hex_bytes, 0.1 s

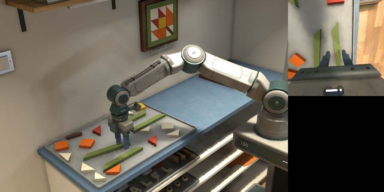R -127 840 1261, 0 100 0, 67 0 -74, 39. Base. Camera 918, -2 44 90, 100 5 0

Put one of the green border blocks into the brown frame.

7D080F85B800800800A53800800800
